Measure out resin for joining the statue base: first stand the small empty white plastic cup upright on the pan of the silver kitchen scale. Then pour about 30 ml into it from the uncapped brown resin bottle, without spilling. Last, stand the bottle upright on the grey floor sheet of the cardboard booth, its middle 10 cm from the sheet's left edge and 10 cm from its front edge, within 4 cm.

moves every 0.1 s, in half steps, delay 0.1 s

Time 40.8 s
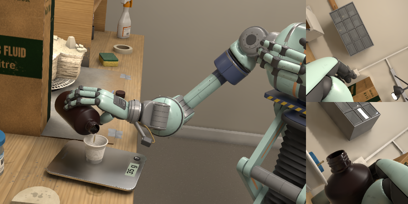C524 R463624501412547510453418467061t517507624i521583625m504584626r487584621e540648581 L572548454445482582583497555096t515512623i521394624m504394625r487393622e674619424

R503496503
hold
hold
hold
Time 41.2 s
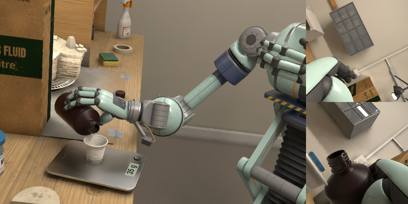C524 R463624501413548509452419468061t517507624i521583625m504585626r487584621e541648581 L572548454445482582583497555096t515512623i521394624m504394625r487393622e674619424

hold
hold
hold
hold
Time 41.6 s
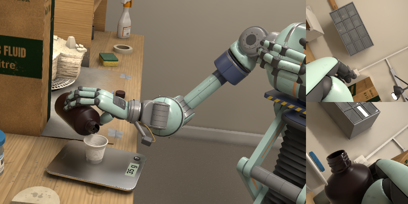C524 R463624501413548509452419468061t517507624i521583625m504585626r487584621e541648581 L572548454445482582583497555096t515512623i521394624m504394625r487393622e674619424

hold
hold
hold
hold
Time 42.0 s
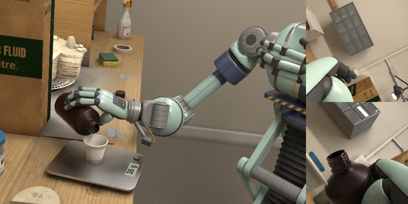C524 R463624501413548509452419468061t517507624i521583625m504585626r487584621e541648581 L572548454445482582583497555096t515512623i521394624m504394625r487393622e674619424

hold
hold
hold
hold
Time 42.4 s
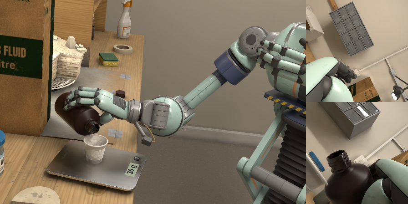C524 R463624501413548509452419468061t517507624i521583625m504584626r487584621e541648581 L572548454445482582583497555096t515512623i521394624m504394625r487393622e674619424

hold
hold
R501496503495500496500
R501494503489498490500
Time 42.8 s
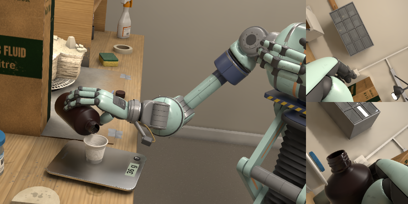C524 R463624501413548509451419468061t517507624i521583625m504585626r487584621e541648581 L572548454445482582583497555096t515512623i521394624m504394625r487393622e674619424

R501490503480496485500e494494485
R501490504475496481500
R503488503472496478500
R504490501472498478500
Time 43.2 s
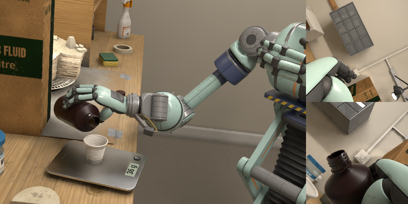C524 R463624500419559499442421479061t517507624i521583625m504585626r487584621e540648581 L572548454445482582583497555096t515512623i521394624m504394625r487393622e674619424

R504488499469500479500
R505486497469500479500
R504482499469500479500
R503480503472500478500
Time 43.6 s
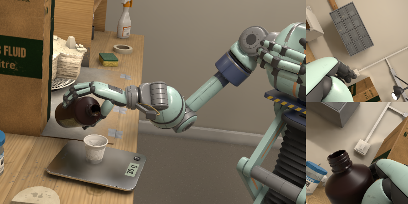C524 R464622499430569484430429495061t517507624i521583625m504585626r487584621e542649576 L572548454445482582583497555096t515512623i521394624m504394625r487393622e674619424

R502476507472500478500
R501476511469502479500e494492473
R499480523469502479500
R497484539469502479500
